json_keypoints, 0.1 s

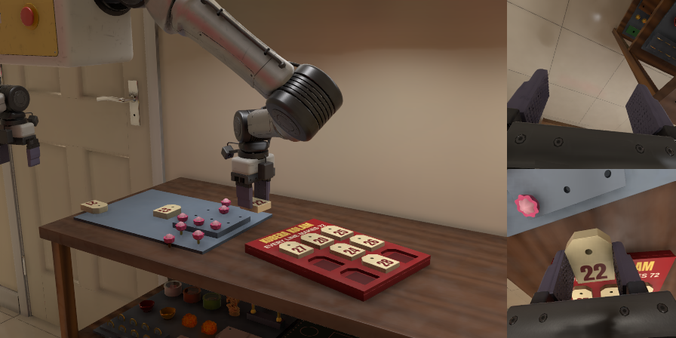R 280 -309 90, 0 1 -100, 99 -16 0, 47. L 180 400 118, 0 0 -100, 22 -98 0, 94. Camera -797 -981 499, 82 51 -26, 53 -85 -1
{"right": {"points": [279.9, -310.0, 210.5, 246.7, -304.0, 90.5, 313.3, -314.8, 90.5]}, "left": {"points": [179.4, 400.2, 238.1, 192.1, 344.2, 118.3, 167.5, 455.5, 117.9]}}

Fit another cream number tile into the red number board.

{"right": {"points": [258.0, -359.2, 210.4, 229.1, -353.2, 90.4, 287.1, -363.9, 90.4]}, "left": {"points": [179.5, 400.2, 238.2, 192.1, 344.3, 118.3, 167.5, 455.6, 118.0]}}
